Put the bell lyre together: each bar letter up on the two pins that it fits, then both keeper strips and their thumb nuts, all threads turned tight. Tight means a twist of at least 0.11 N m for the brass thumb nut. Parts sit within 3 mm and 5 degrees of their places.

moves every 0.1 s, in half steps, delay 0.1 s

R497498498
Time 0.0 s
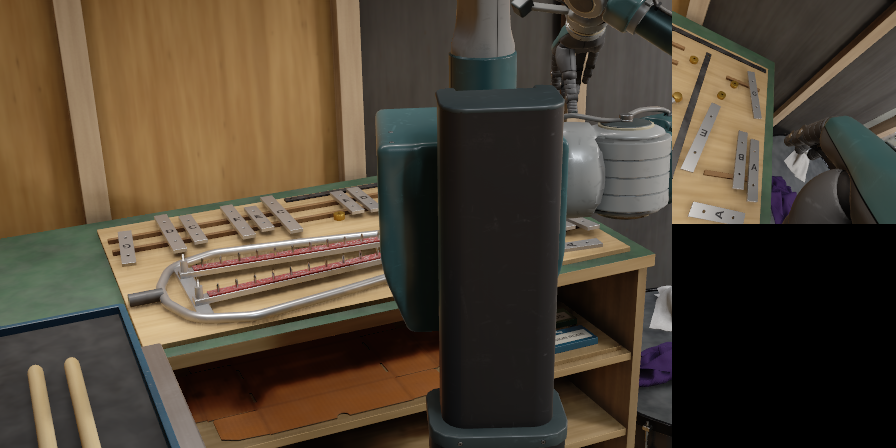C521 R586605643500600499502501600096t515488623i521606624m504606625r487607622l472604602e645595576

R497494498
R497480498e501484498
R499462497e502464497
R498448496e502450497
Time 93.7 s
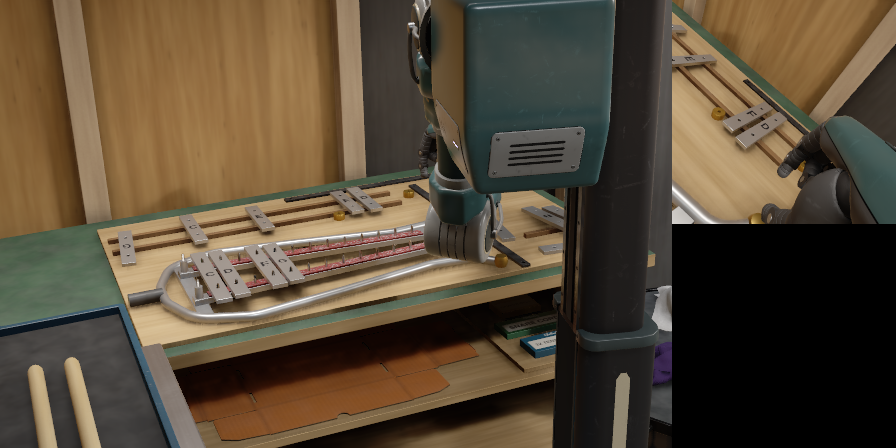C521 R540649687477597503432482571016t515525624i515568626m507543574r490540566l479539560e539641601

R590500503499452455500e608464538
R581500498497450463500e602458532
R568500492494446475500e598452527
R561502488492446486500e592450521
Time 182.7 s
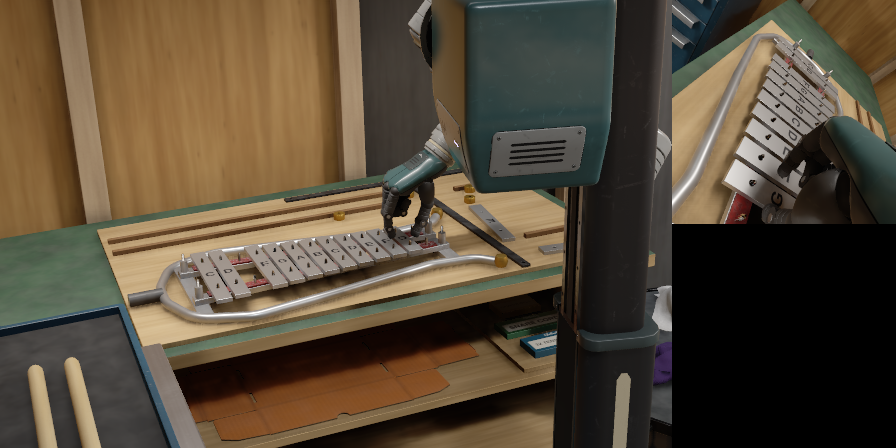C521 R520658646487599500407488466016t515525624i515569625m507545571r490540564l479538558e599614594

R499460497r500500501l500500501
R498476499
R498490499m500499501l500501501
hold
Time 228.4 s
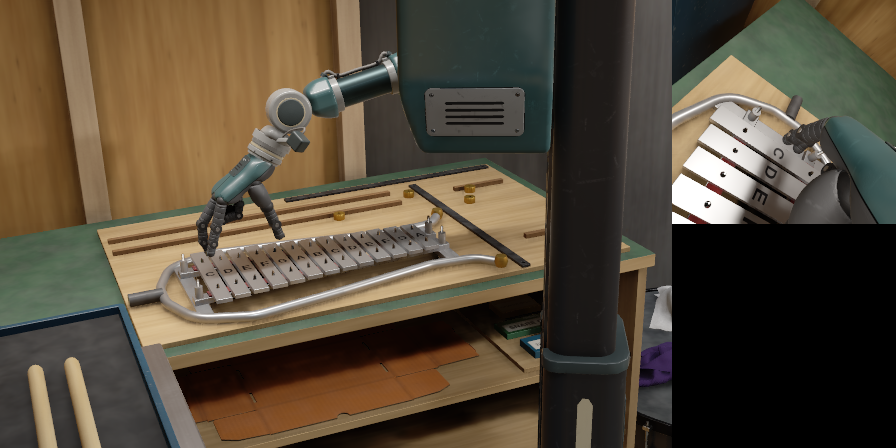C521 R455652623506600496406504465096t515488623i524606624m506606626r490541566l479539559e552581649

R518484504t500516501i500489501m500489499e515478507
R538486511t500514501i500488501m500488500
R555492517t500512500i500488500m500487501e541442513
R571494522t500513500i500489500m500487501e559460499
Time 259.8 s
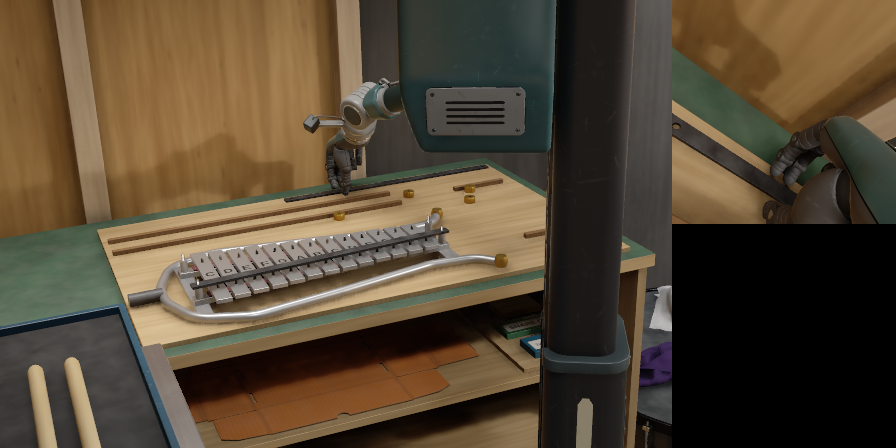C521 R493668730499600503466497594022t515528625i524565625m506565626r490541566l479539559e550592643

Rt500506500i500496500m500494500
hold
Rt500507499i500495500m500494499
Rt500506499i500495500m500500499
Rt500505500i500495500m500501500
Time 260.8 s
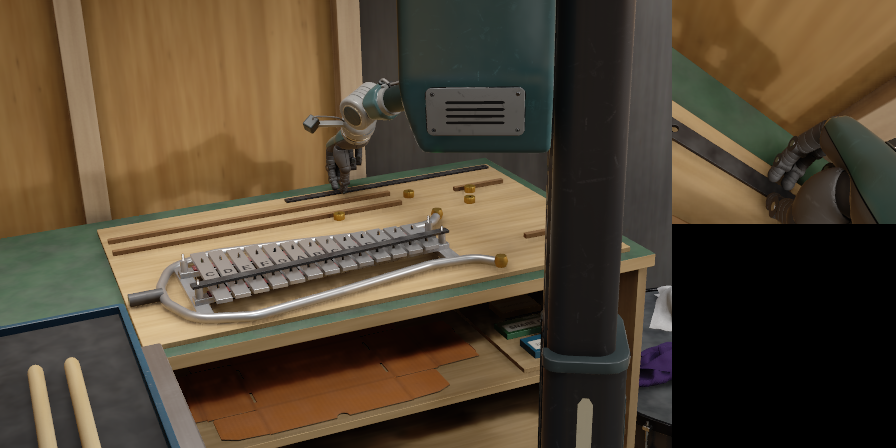C521 R493668730499600503466496594005t515537623i524557625m506558624r490541565l479539558e550592643

Rt500504499r500500497l500500498
Rt500504499i499498499m500497499l500501498
Rt500505499i499498499m500496499r500500497l500501498
R502498497t501506498i499497499m500496498l500501498
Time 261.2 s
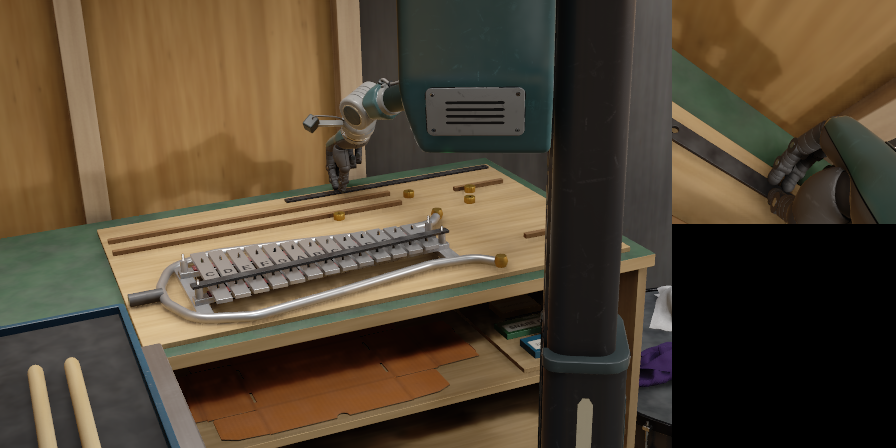C521 R493667730498600503466496594002t516539623i523555624m506557625r490540561l479540555e550592643

R502494497t501507498m500495498r500501498l500501498
R502490497t501508497i500497499r499501498l500501498
R500484496t501509497r499501498l500501498
R500480496r500501498
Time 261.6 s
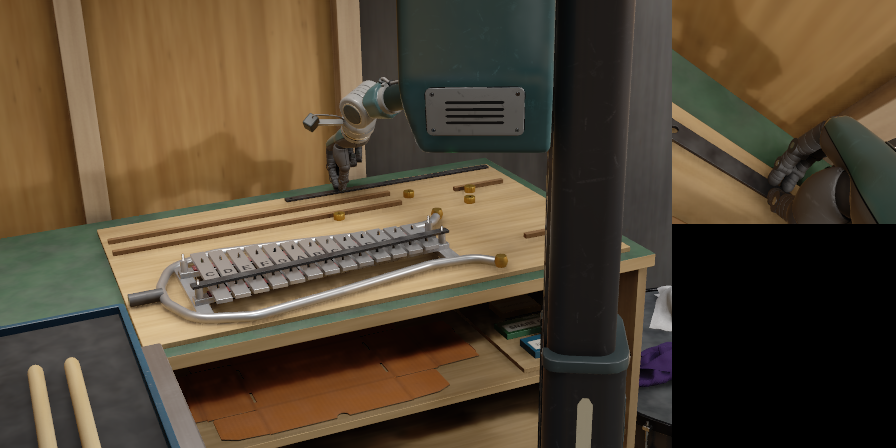C521 R493667730499600503466497594002t516540623i523555624m506557625r490541558l478541553e550592643

R503482495r500501498l500500499
R502486492l500500499
R504492490500498500500r500501499
R506496487500496500500
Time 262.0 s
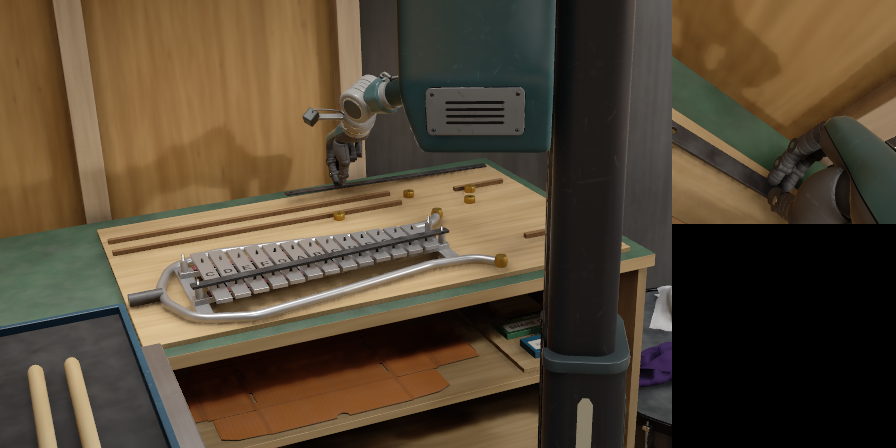C521 R493664730499600503466497594001t516540623i523555624m506558625r490542556l478542551e552591644

R509496477500492500500
R513498468500488500500
R517498461500486500500
R519498458500486500500
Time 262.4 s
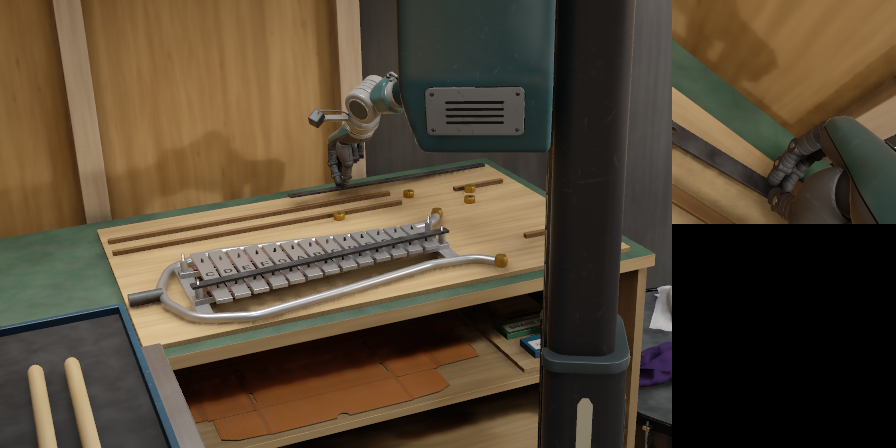C521 R495664725498600503459497591001t516540623i523555624m506558625r490543556l478542551e560590642

R521498459500486500500
R518498462500488500500
R513500471500490500500
R508500479
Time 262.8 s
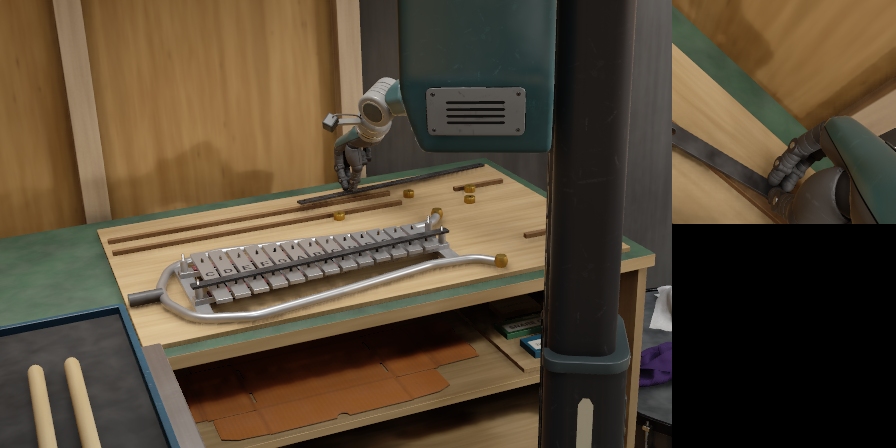C521 R499664718498600503452496588001t515540623i523555624m506558625r490543556l478542551e566589640

R504504490500496500500
R503508495
hold
hold
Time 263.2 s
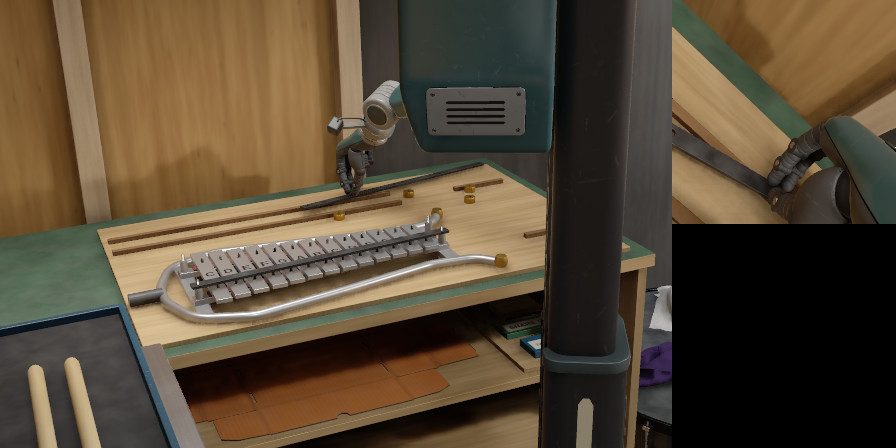C521 R499665717498600503450496586001t515540623i523555624m506558625r490543556l478542551e568589639

R499500497
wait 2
Rt501507497i499498499m500495497
Rt500499499i500503500m500500498r500499502l501498502
Rt500491501i501509501m500506500r500498507l500499504
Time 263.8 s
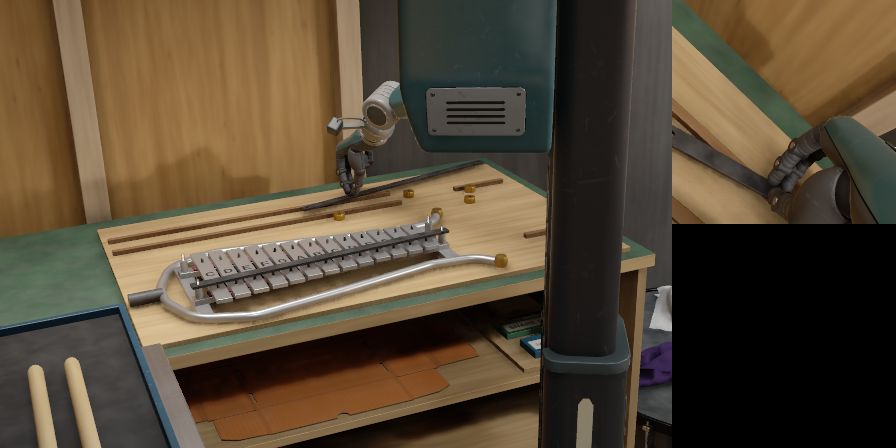C521 R499665717498600503450496586002t516540623i523555624m507558625r490543557l478541551e568589639

Rt499489502i501510502m500507501r500498505l500498505
Rt500488502i501507501m500507501r500499503l500499504
Rt500490501i500503500r500500502l500500502
Rt500492501m500501500l501500502
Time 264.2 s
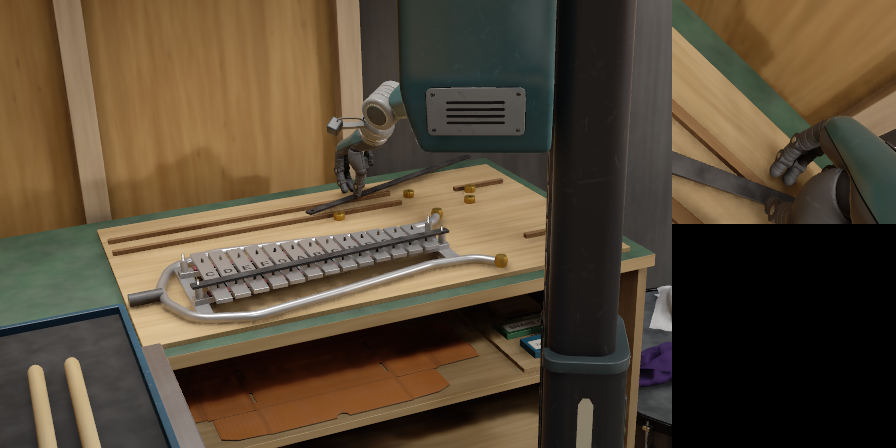C521 R499665717498600503450496586020t515530624i524564626m506565625r490541562l478539556e568589639

Rr500500502
R501490498t500501500r500500502l501500502
R502478497t500503500r500500502
R515468507t500504500r500500502
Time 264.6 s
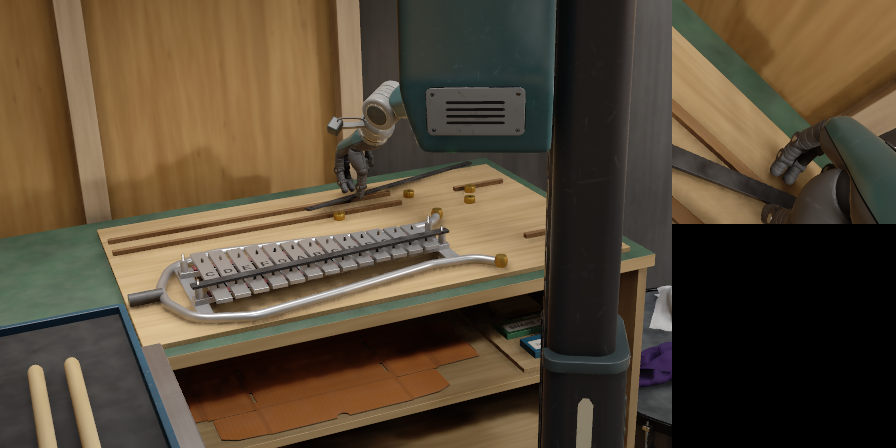C521 R499664717498600503450496586025t515525625i524565625m506565625r490541565l479539559e568589639

R533468518500498500500l500500501
R556476534500496500500
R573488545500492500500
R579496548500492500500
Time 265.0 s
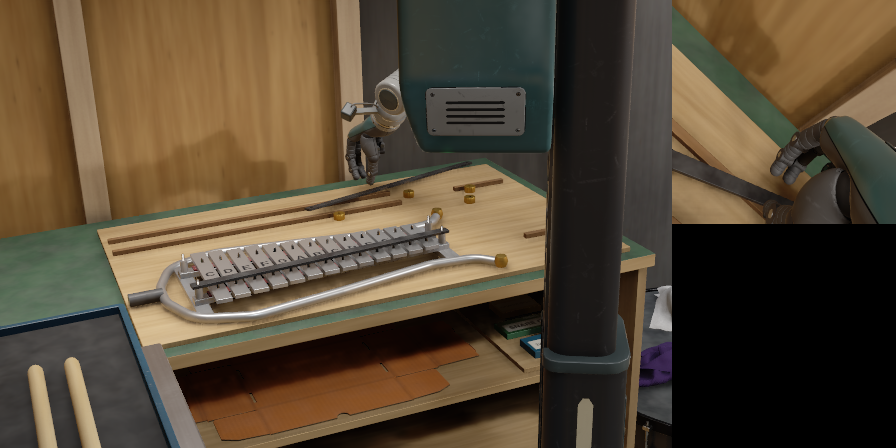C521 R507659722498600503448496585022t515528625i524565625m506565625r490541566l479539560e572584641

R573502545500492500500
R556508532
R533514518
R517516506
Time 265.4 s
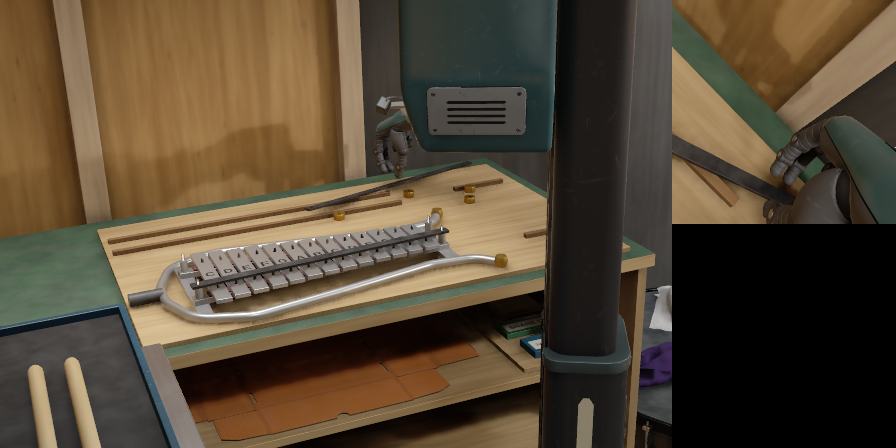C521 R521660731498600503444497583022t515529625i524565625m506565625r490541566l479539560e572582642

hold
hold
hold
hold
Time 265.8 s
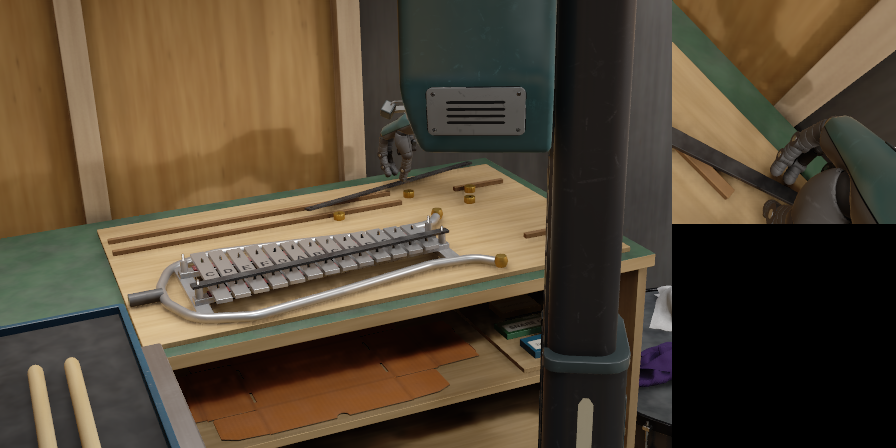C521 R522662732498600503444497583022t515529625i524565625m506565625r490541566l479539560e570583642

hold
hold
R498496496
hold
R498498496
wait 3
R493504503500488500500
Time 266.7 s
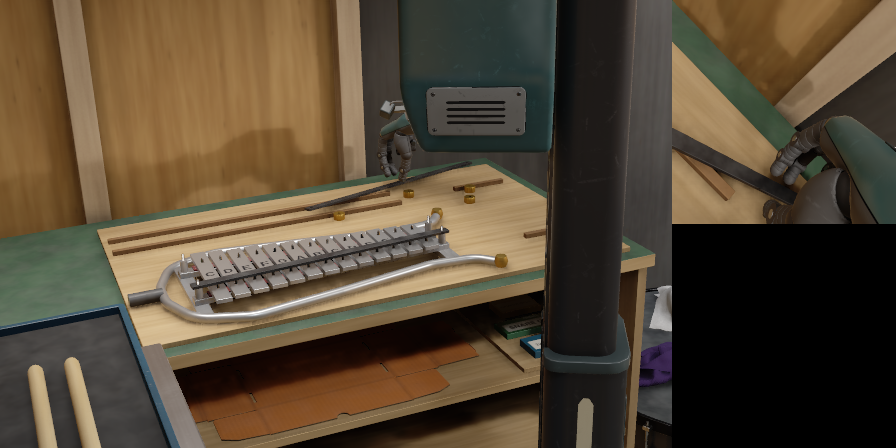C521 R522662732498600503444497583022t515529625i524565625m506565625r490541566l479539560e570584642

R489510507500478500500
R488510504500482500500
hold
R500498496
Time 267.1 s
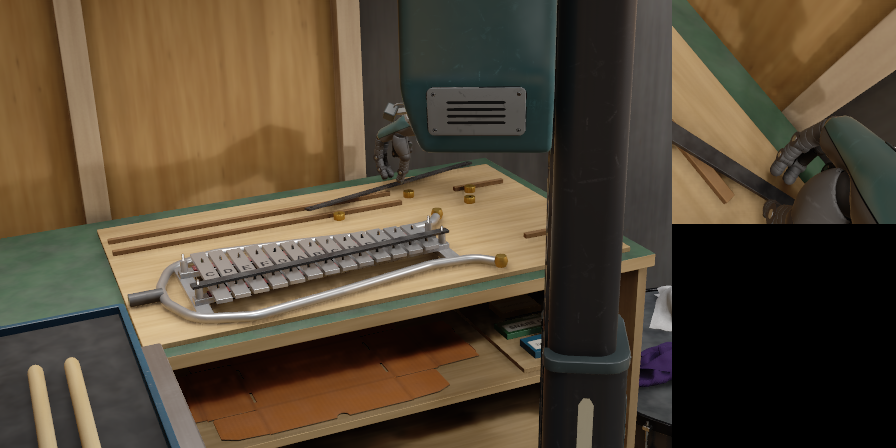C521 R520664733497600502436497577022t515529625i524565625m506565625r490541566l479539560e564587643

hold
hold
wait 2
R500500496
R500504496
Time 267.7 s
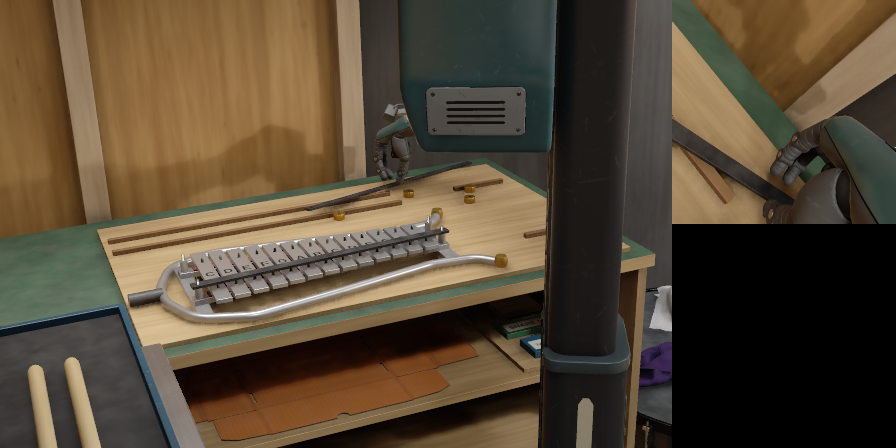C521 R520664733498600502436497577022t515529625i524565625m506565625r490541566l479539560e564587643

R499508495
R499508495
R500510496
R500510496
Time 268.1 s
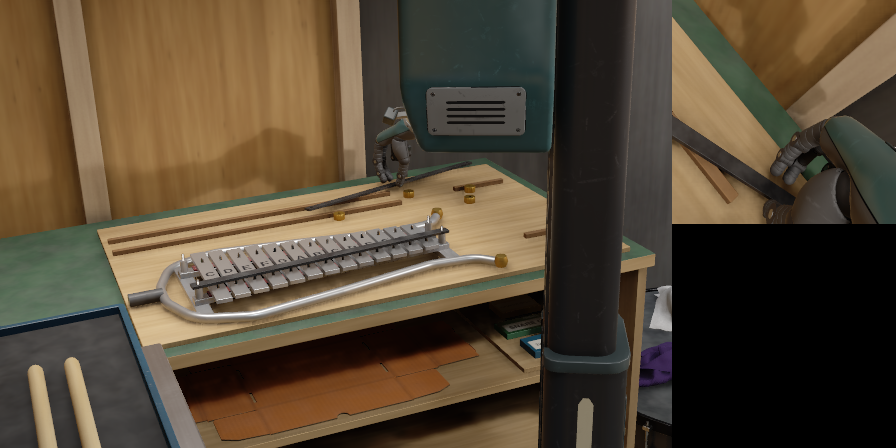C521 R520666733498600502436497577022t515529625i524565625m506565625r490541566l479539560e562588642

R499508495
R500506496
R500496496
hold
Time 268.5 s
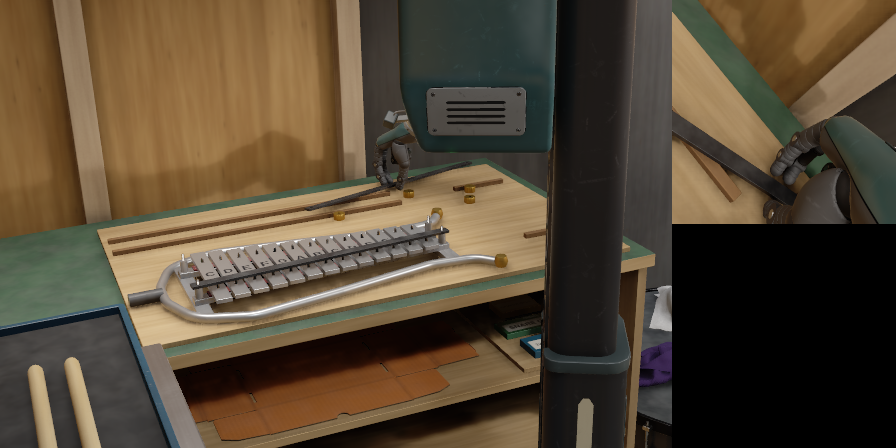C521 R520668733497600502436497577022t515528625i524565625m506565625r490541566l479539560e561589643

hold
hold
hold
hold
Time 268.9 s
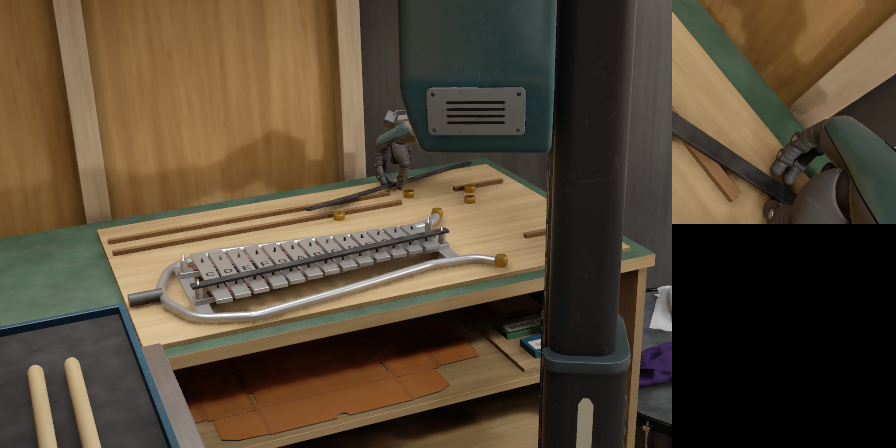C521 R520667733498600502436497577022t515528625i524565625m506565625r490541566l479539560e561589643

Rt500506500i500496500m500495500
R501498494
Rt500506500i500495500m500495500
Rt500501500i500495500m500499500
R500498496t500504499i500499500m500498499
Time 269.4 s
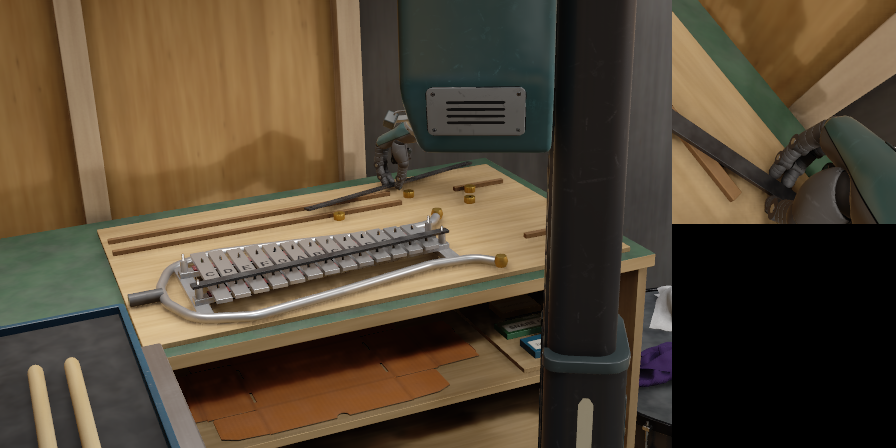C521 R520667733498600502436497577014t515533625i524561626m507562626r490541566l479539560e562589642

Rt501509497i499497499m500496498r500500498l500500498
Rt502515495i499495498m499493497r500500497
Rt502515495i499494497l501500497
Rt501515495i499493497m499492497r500500497
Rr500500497l501501498
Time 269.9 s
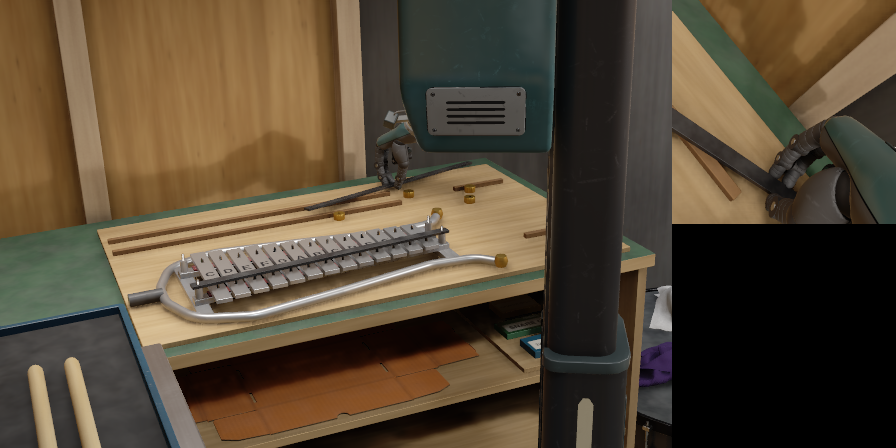C521 R520668733498600502436497577012t515535624i524561625m506561625r490541563l479539557e561589642

Rl500500498
Rr500500497l500500498
hold
R500496496r500500497l500501498
R500486496
R500474496
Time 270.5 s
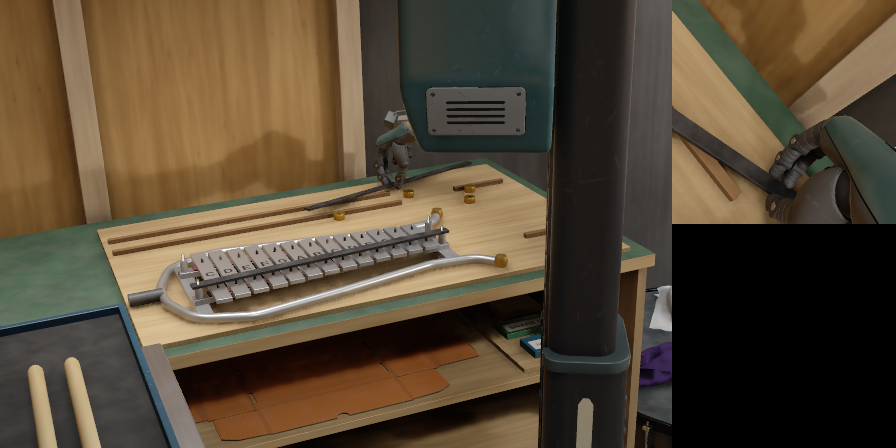C521 R520668733498600502436497577011t515535624i524561625m506561625r491540559l479540554e561589642

R500456496r499501498l500501498
R499440495
R496422488500502500500
R491414476500506500500r500502499
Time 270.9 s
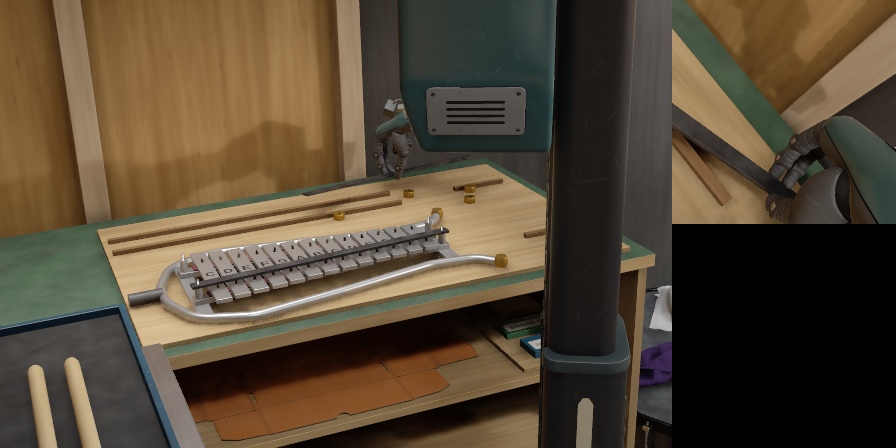C521 R520659733498600502436497577011t515535624i524561625m506561625r490541556l478541551e569582643

R478430444500510500500e561460488
R463458414500512500500e556502466
R456482396500516500500e544542452
R452492394499518502500e529550452
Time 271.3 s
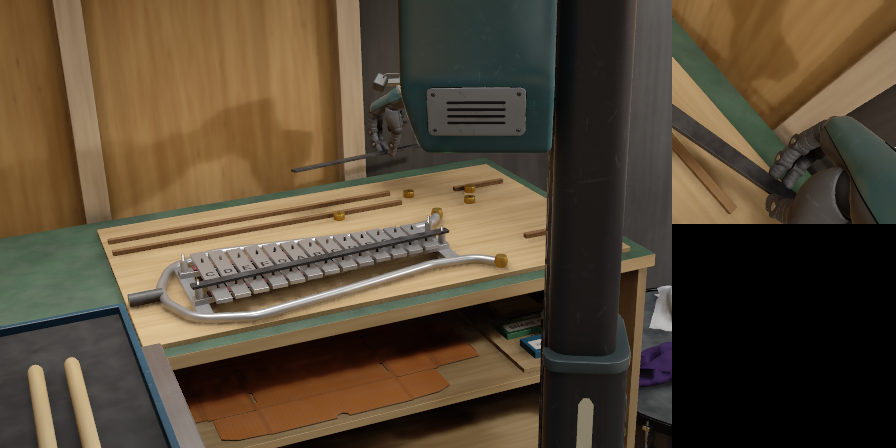C521 R515647722498600503441497581011t515535624i524561625m506561625r490543556l478542551e582580637

R452498394499518502500e519546458
R452500394500516500500
R452500394500516500500
R452500394498516499500
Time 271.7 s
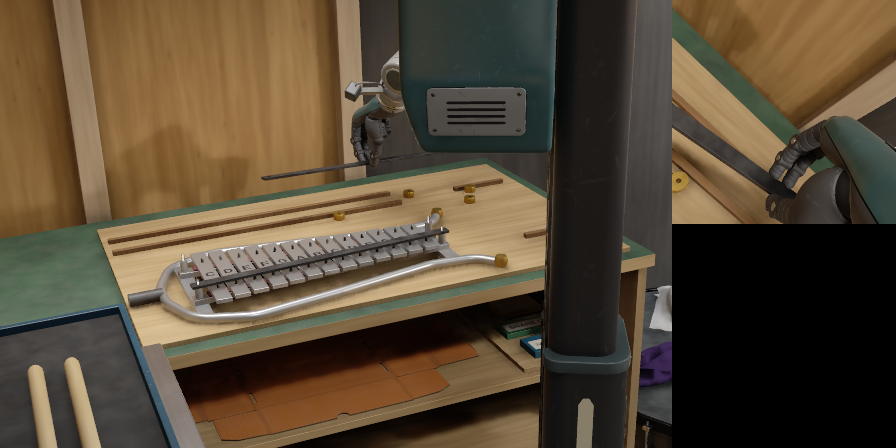C521 R507646703498600504451496587011t515535624i524561625m506561625r490543556l478542551e585587630

R452500394498516499500
R452500394500516500500
R454500395500516500500e479540478
R454500395500516500500e473538483
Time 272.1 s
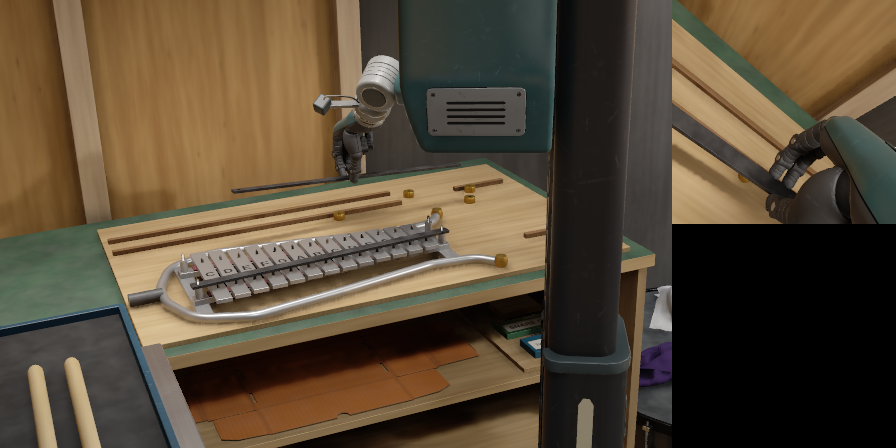C521 R497646682499600504461496592011t515534624i524561625m506561625r490543556l478542551e583597622

R454500395498514499500e467538485
R454500395498512499500e461540483
R455500400e463536484
R459504407e464534485
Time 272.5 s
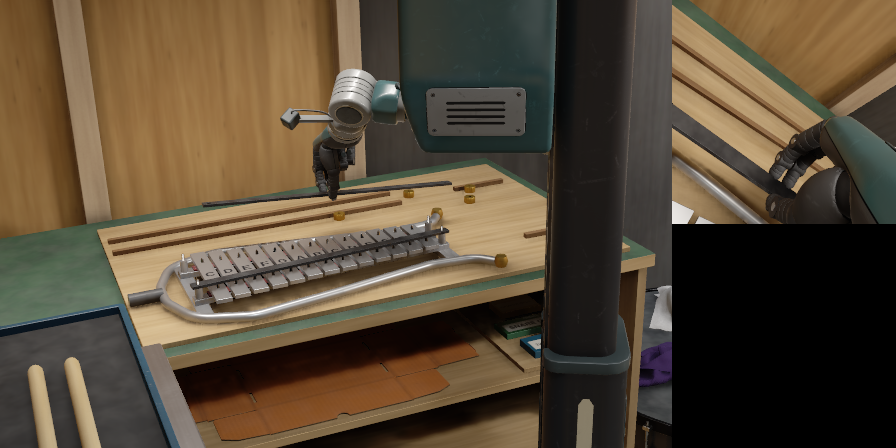C521 R488646661500600504471496596011t515534624i524561625m506561625r490543556l478542551e577605618

R467516424e470530484
R474526442e478524482
R486532466e491514485
R495528485e497506489
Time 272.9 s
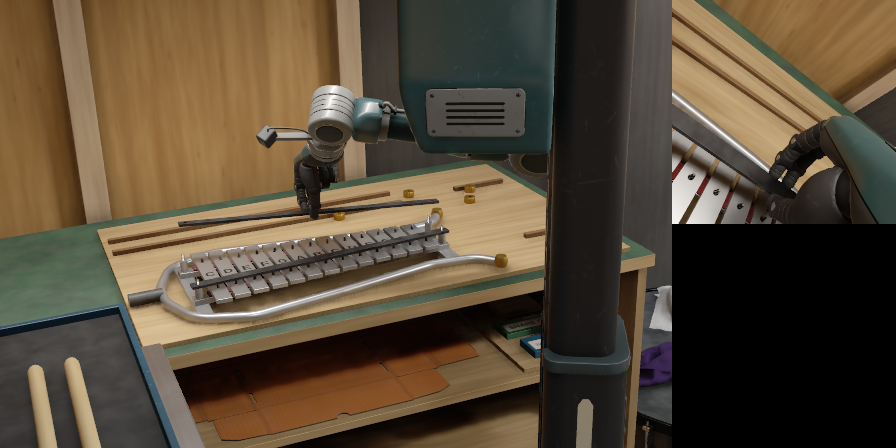C521 R481650645500600504471496596011t515534624i524561625m506561625r490543556l478542551e571612614

R500518496e503502495
Re503500499
hold
hold
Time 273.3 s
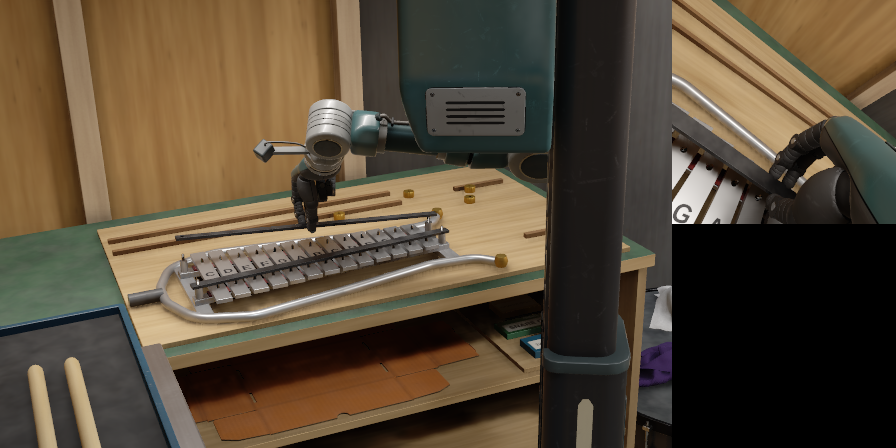C521 R480653644500600504471497596011t515534624i524561625m506561625r490543556l478542551e571613613

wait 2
R502500501
hold
Rt500514495
hold
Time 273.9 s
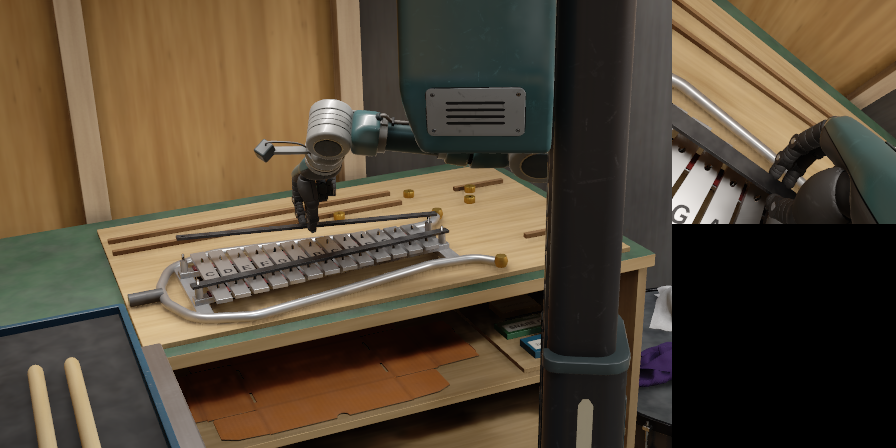C521 R481653644500600503471497596011t515534624i524561625m506561625r490543556l478542551e571612613

hold
R499500497501502498500
R498502496502500497500
R498502496501500494500
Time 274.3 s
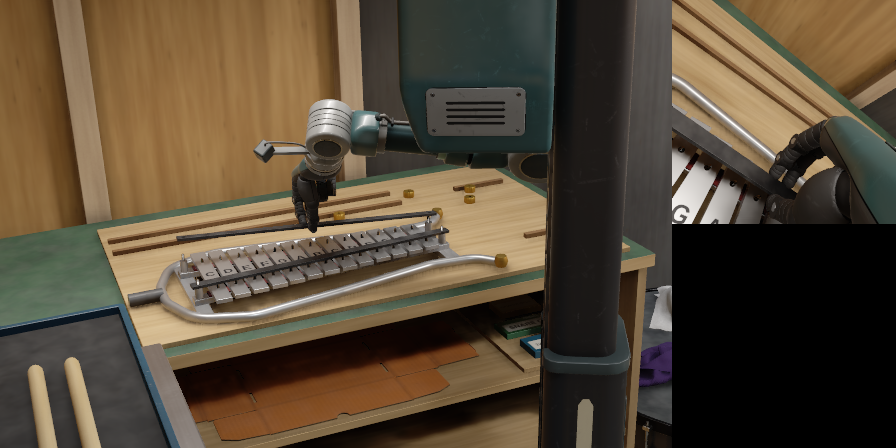C521 R480653644501600504472497596011t514534624i524561625m506561625r490543556l478542551e570613613

R498500496501500494500
R498500496503500495500
R498500496502498497500
R499500497
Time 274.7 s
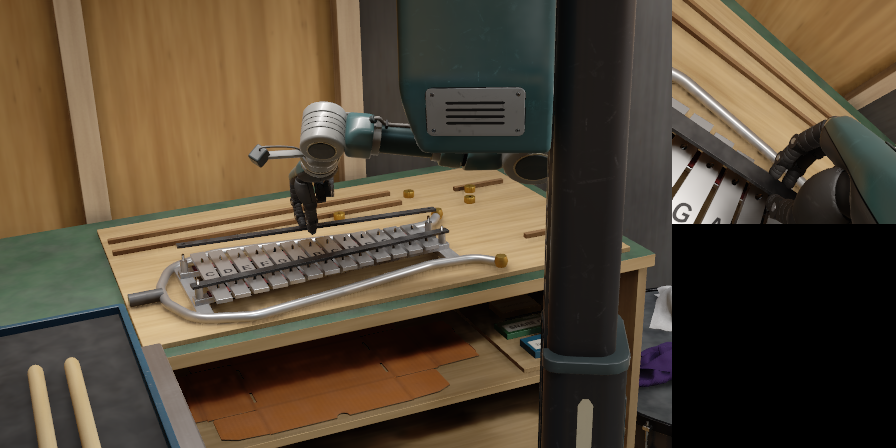C521 R480654644505600505471496596011t514534624i524561625m506561625r490543556l478542551e569613614

hold
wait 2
R499498497500502500500
hold
R499498497501502498500
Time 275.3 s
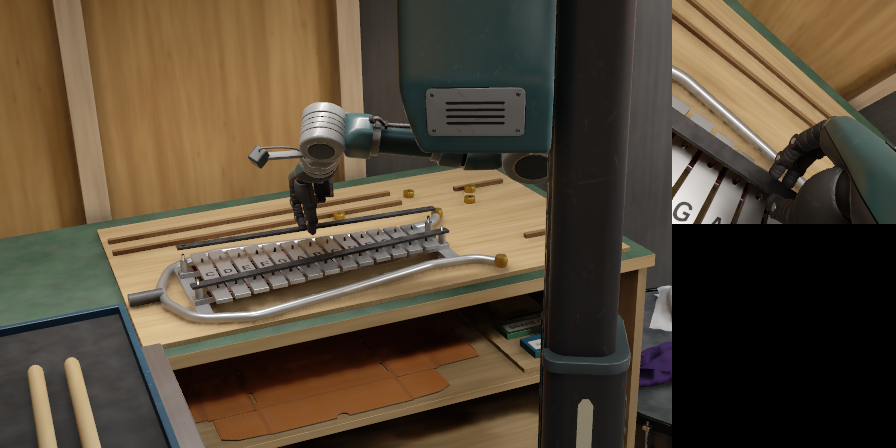C521 R480654644505600505471497596011t514534624i524561625m506561625r490543556l478542551e568613614

R499500497501502498500
hold
R499500497500502500500
hold
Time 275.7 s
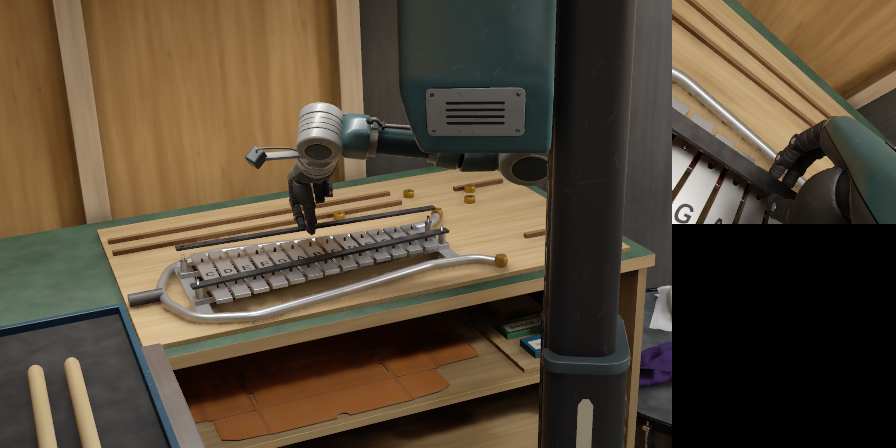C521 R480654644506600505472496596011t514534624i524561625m506561625r490543556l478542551e567614614

hold
hold
R501500498t502514496m500492496
R501504498
R499506497
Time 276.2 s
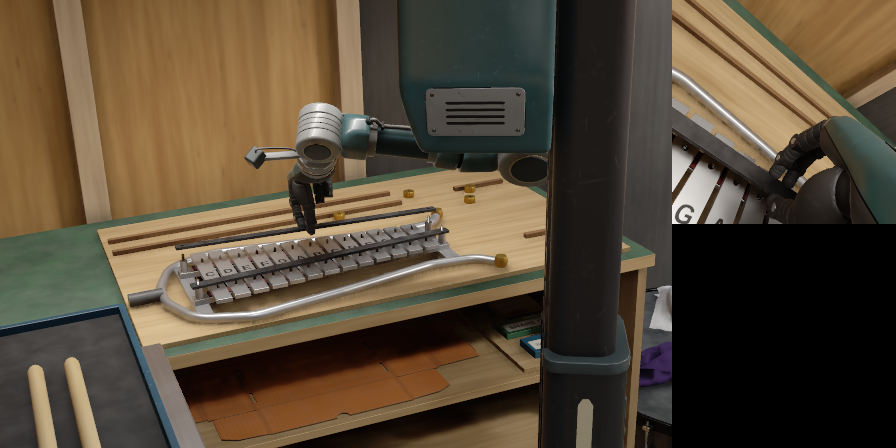C521 R480654644506600505473497596011t514534624i524561625m506561625r490543556l478542551e567614614

R499508497
R501506498
R504508498
R502506497
